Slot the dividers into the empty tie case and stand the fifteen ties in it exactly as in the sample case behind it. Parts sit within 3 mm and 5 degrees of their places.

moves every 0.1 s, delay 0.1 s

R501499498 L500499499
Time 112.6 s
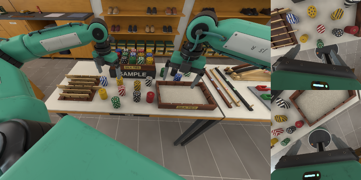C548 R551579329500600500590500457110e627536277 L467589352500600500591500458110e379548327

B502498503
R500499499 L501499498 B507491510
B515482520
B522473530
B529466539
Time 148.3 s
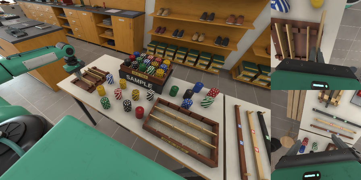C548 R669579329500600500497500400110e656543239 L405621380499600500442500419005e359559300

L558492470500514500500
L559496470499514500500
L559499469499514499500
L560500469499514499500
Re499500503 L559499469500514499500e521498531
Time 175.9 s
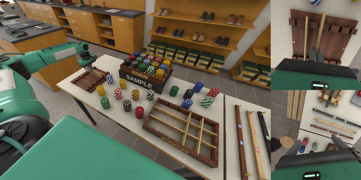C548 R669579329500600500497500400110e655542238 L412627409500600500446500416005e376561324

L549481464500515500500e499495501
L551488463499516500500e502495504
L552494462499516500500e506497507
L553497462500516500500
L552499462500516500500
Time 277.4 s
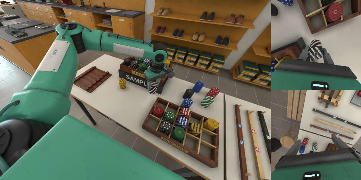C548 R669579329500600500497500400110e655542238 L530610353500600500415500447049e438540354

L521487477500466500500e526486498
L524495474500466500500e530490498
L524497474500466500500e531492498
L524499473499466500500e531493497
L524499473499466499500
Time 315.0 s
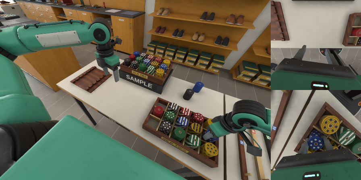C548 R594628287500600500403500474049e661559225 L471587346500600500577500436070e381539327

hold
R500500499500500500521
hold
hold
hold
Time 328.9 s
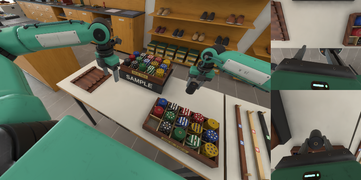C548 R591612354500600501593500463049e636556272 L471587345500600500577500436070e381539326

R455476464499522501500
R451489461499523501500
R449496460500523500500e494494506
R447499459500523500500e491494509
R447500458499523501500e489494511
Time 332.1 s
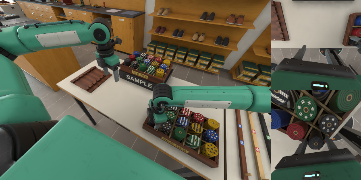C548 R529628306499600500520501402070e618560287 L472587346500600500577500436070e381538327

R500494499
R500484499e502489499
R501472498e503481498
R501460498
R503450497
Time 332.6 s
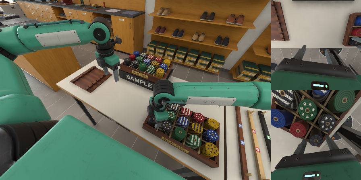C548 R529623306499600500520501402070e619555287 L472587346500600500577500436070e381538327

R506443496
R512439495
R518439492
R526445488
R536452484e528477468
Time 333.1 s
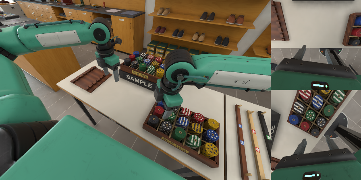C548 R533592304499600501520501402070e624539281 L472587346500600500577500436070e381538327

R546464481
R553478478
R558489476
R560496475e540511443
R560500475499500499500
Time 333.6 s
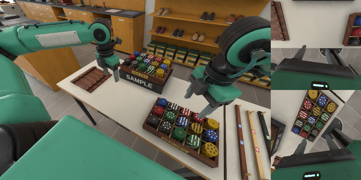C548 R558575294499600501520501402070e643534259 L472587346500600500577500436070e381539327

R560501475
R560501475
R560500475e521516433
R560501475e515515433
R560502475e510517434
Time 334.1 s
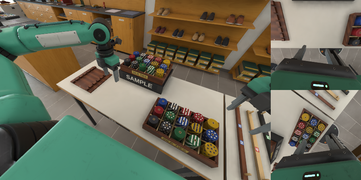C548 R590575282499600500521501402070e659543225 L471587346500600500577500436070e381539327

R557505476e505518439
R552510478e500516447
R541514483
R525515490
R511511496
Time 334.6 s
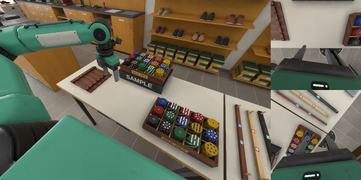C548 R618579271499600500520500402070e662551194 L471587346500600500577500436070e381539327

R503506498
R500501499500500499500
hold
hold
hold
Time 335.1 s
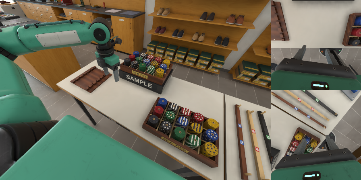C548 R621582270500600500520500402070e662553190 L471587346500600500577500436070e381538327

hold
R498500500
hold
hold
hold
hold
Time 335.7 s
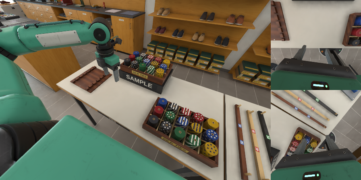C548 R621582270500600500520500402070e662553191 L471587346500600500577500436070e381538327

hold
hold
hold
hold
hold
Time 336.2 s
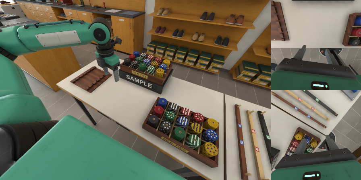C548 R621582270500600500520500402070e662553191 L471587346500600500577500436070e381538327

done
